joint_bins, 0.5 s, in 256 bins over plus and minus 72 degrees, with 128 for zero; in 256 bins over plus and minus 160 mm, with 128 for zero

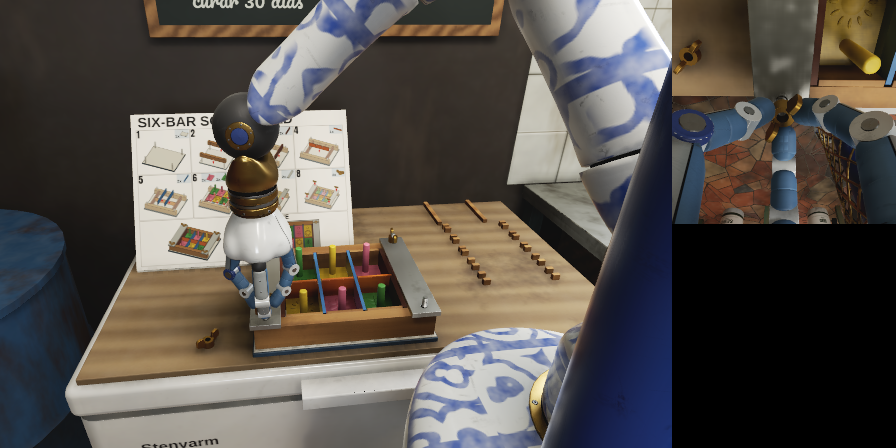R joints -19 35 43 112 -35 46 -159, 323 336 952, 3 -2 -100, -48 -88 0, 13, tips 0 -16 147, 13 7 146, -11 6 146. Torso joints 585. Base. Camera -184 301 1336, 88 -11 -46, -12 -99 1

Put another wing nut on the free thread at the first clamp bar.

127 130 127 128 126 126 129 0 128 128 128 128 127 128 129 127 128 128 128 128 128
